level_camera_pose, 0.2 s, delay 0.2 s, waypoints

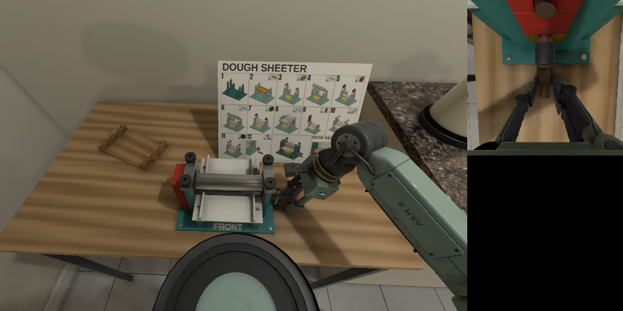R 157 504 242, -27 96 0, 4 1 100, 31. Base. Head 2 52. Camera 1340, 0 79 62, 100 0 0
R539626311473596500504501600031 B500500500 E500500

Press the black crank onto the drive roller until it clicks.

R540621311474597500504501600032 E498500
